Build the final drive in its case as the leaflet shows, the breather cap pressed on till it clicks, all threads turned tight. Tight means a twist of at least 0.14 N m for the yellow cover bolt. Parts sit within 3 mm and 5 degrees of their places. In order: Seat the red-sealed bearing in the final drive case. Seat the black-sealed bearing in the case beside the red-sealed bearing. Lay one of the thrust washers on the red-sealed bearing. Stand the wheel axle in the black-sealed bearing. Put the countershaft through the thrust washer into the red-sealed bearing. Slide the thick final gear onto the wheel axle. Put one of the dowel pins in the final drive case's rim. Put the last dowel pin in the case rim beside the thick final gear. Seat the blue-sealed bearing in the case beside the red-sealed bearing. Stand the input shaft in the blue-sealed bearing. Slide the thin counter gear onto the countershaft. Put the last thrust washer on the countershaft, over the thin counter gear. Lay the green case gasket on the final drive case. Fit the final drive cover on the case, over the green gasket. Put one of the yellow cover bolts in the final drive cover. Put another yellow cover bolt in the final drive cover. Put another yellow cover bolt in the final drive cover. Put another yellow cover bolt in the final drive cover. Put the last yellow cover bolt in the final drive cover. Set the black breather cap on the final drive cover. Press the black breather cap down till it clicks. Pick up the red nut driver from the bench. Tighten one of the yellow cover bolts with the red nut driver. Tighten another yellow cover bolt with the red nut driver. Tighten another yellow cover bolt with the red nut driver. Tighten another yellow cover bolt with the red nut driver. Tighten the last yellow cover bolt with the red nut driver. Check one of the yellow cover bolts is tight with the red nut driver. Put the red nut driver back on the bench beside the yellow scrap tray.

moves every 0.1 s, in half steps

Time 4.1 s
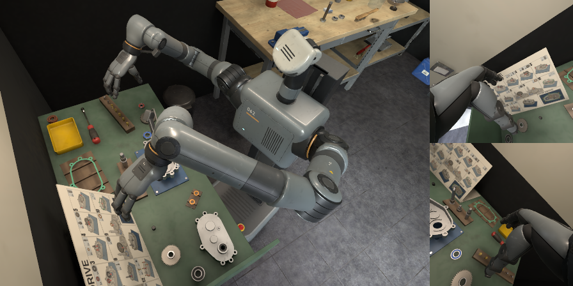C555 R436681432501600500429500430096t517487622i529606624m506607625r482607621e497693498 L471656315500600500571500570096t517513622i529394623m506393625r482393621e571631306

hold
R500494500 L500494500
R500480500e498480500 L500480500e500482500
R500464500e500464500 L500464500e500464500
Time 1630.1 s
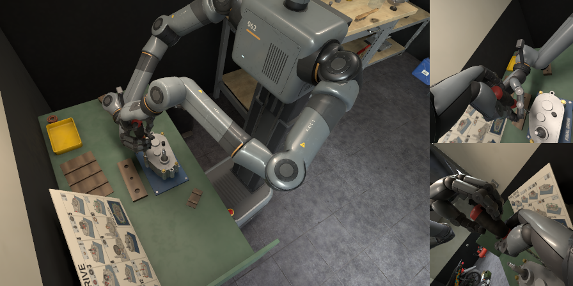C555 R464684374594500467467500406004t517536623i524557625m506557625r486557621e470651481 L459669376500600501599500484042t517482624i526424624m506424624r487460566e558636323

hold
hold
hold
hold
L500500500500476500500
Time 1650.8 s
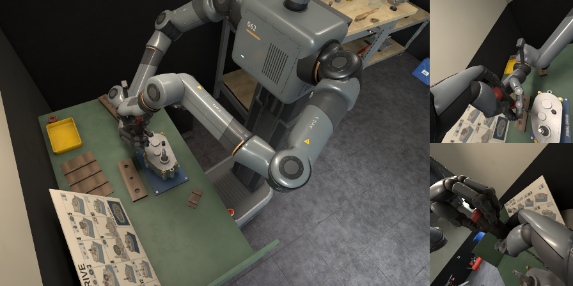C555 R464678373589500454454501411005t517536624i524558624m506557624r486558621e472650489 L459664376500600500596500474021t517471623i525435624m506433624r487458557e557629320

R500500502
R499504508500502500500 L500498506500496500500
R497506514500504500500 L499498512500494500500
R494502522500506500500 L494496522500492500500
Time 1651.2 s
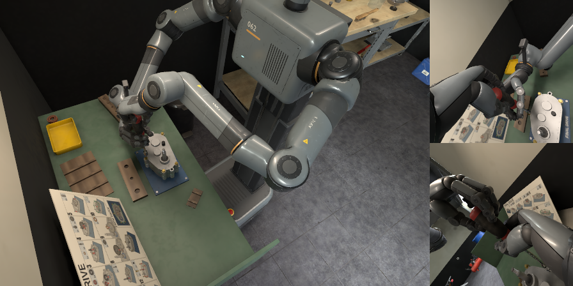C555 R463679375588500452452501412005t517536624i524558624m506557624r486558621e473650490 L458664378500600500597500477022t517472623i525434624m506432624r486458556e556630321

R492498527498508500500 L492496529500488500500
R489498533498510500500 L489498535500484500500
R489500537500510500500 L491500541500482500500e472500522
R489500541500510500500 L491500543500482502500
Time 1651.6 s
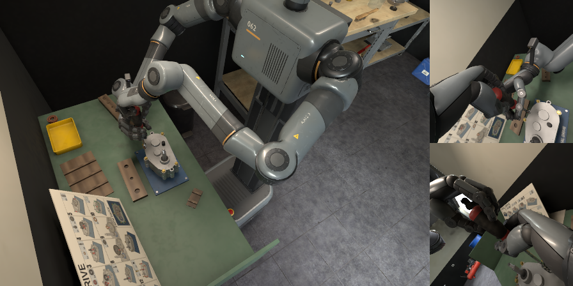C555 R460679382584500446446500416005t517536624i524558624m506557624r486558621e475649497 L456664386500600501599500489022t517472623i525434624m506432624r486458556e551630325

R491500543500512500500 L491500543500482502500
R493502542500512500500 L493500542500480500500
R495502540500510500500 L495500542500482500500
R495502536500510500500 L495502538500484500500
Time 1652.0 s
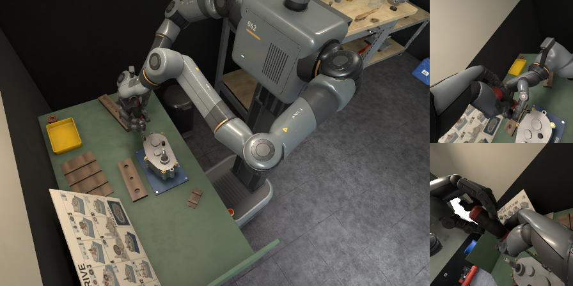C555 R458680391579501439439501421005t517536624i524558624m506557624r486558621e480646506 L454664395500600501600500503022t517472623i525434624m506432624r486458556e544631332

R496504532500508500500 L498502532498486500500
R498502522498506500500 L498502522498490500500
R499502514498504500500 L499502516500494500500
R502502506500502498500
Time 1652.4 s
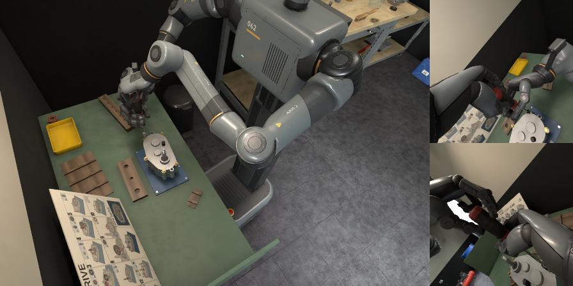C555 R458680396576500435435500424005t517536624i524558624m506557624r486558621e483646510 L454665400500600500600500509022t517472623i525434624m506432624r486458556e541632336

R502500502 L502500502500498500500
R500498500500500500500
L500498500
R500500500
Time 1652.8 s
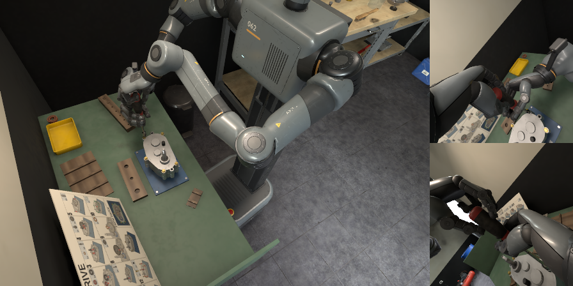C555 R458680396576500435435500424005t517536624i524558624m506557624r486558621e483645510 L454665400500600500599500510022t517472623i525434624m506432624r486458556e540632337

hold
L502500500
L502502500498500502500
R500502500 L500504500t500487497i499507499m500507498r500499500
R500504500 L500504500t500489497i500506499m500506498
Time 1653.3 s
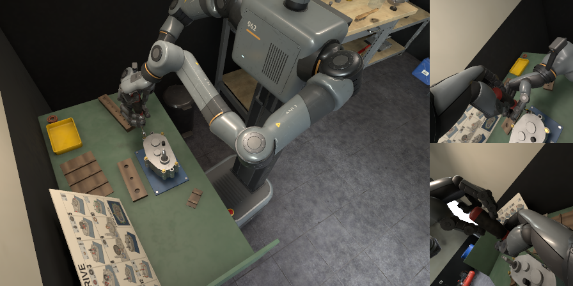C555 R458680396576500435435500424005t517536624i524558624m506557624r486558621e483645510 L454665400499600499599501510022t517472623i525434625m506432624r486458556e540632337

R500506500 L500504500500504502500t500490498i500505499
R502506500 L500504500500512502500t501492498i500504499m500505498
R502504500 L502502498500522500500t501493499i500503499m500504499
L502502498500530500500t501494499i500502499r500501501
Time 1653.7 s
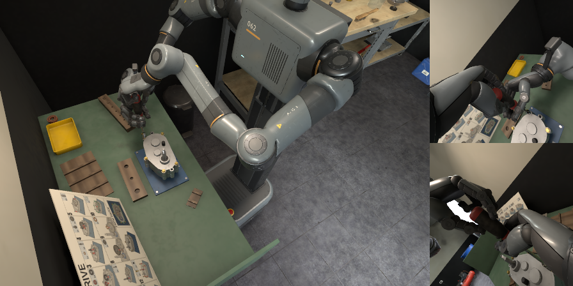C555 R458681396576500435435500424005t517536624i524558625m506557624r486558621e483646510 L454666400498600499600502501019t517470623i525435625m506434624r486457556e542632335

R500502500 L502502500500534500500
R500502500 L500506498500536500500i500502500r500501502
L498504498500536500500t500498500r500501502e507486483
L500504498500536498500
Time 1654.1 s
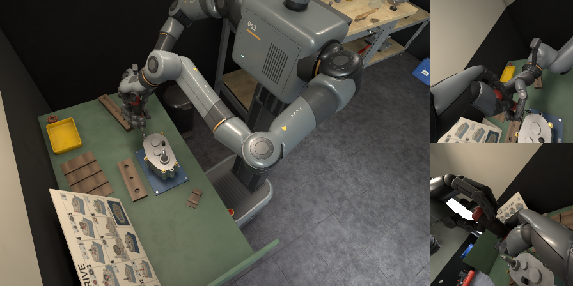C555 R458682396576500435435501424006t517536624i525559625m506557624r486558621e483646510 L454666400498600500597502478019t518470623i525436624m506433624r487458558e544630332

R500500500 L500502498500536498500t499499500m500502500r500500502
Ri500499500 L500502498502536500500r500500502
L500502498502536500500r500501503
Ri500498500 L500502498500536500500t499500500
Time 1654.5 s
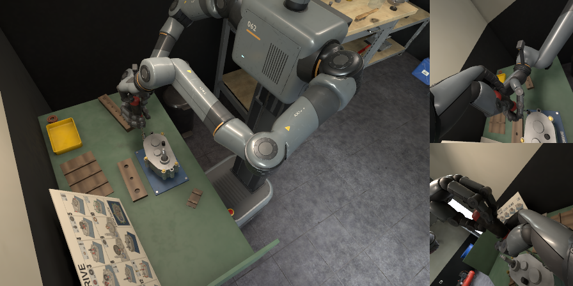C555 R458682396576500435435501424006t517536624i525559625m506557624r486558621e483646510 L454666400498600501586502449018t518470623i525437624m506434625r487459561e544628330

R500502500 L500502498500538500500r500501503
Ri500497499 L500502498500538500500i500499500m500501500
Ri500497499 L498502498500536500500r500500502
Ri500497499 L498502498500536500500
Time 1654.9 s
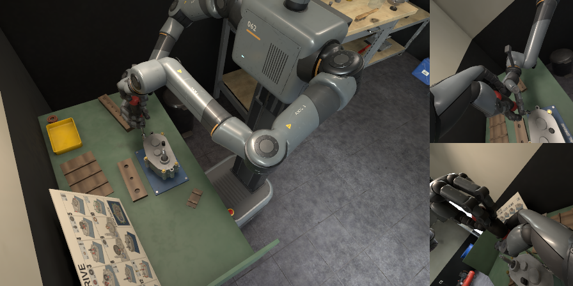C555 R457682396576500435435501424006t517536623i525559625m506557624r486558621e483646509 L454666400498600501568502427020t519472624i525437624m506433625r487460564e543625330

R504502500i500497499 L498504498500536498500r500500501
Ri500496499 L500504498500536498500
L500504498500538500500r500500501
R502502500 L498504498500538500500t497499499
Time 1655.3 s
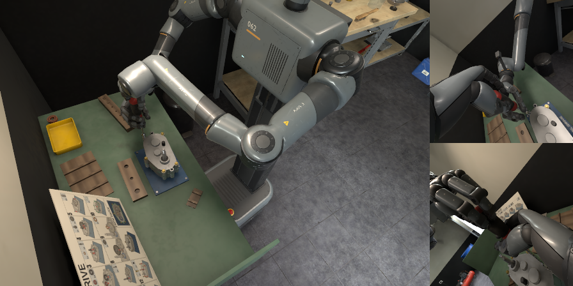C555 R457682396576500435435501424005t517536623i525558625m506557624r486558621e483647509 L454667400498600502546502411021t519472624i525436624m506433625r487460565e540624332

R502504500i500496499 L498506498498536500500
L500506498498536500500
R502502502 L500506498500538498500e478492526
R502502502i500498500 L500506498500538498500t498497500i500501500m500503499
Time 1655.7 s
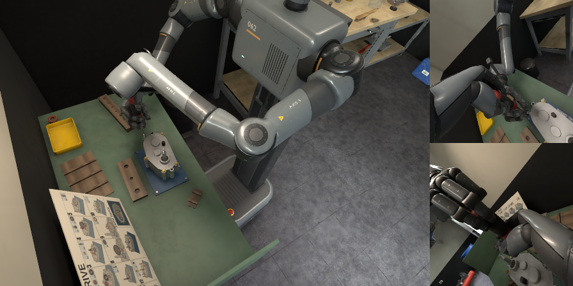C555 R458683396576500435435500424005t517536623i524556624m506557624r486558621e483647509 L454667400498600502519502402022t518473623i525436624m506433625r487460565e536623337

L500504500500528500500t499496500i500502500r500500499
R502502500 L500504500500514498500t499495500m500504499r500500498
Lt499496500i500501500r500500497
Lm500504499
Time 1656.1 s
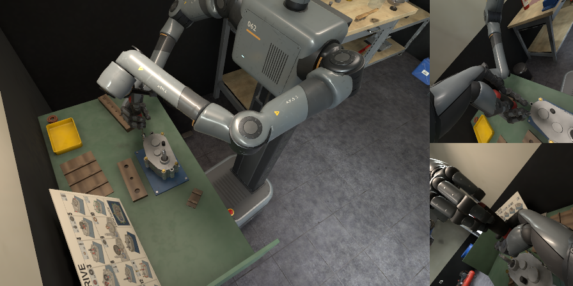C555 R458683396576500435435500424005t517536623i524556625m506557624r486558621e483647509 L454667400499600503506503400021t518472624i525437625m506432625r487460563e534622340

Ri500499499 Lt498498499r500500499
L498506498498500500500t499499500m500502500r500500501
L498506500496502498500t500499500i500501500m500501500
Ri500500501 L498506500496500498500t500501500i500499500m500499500
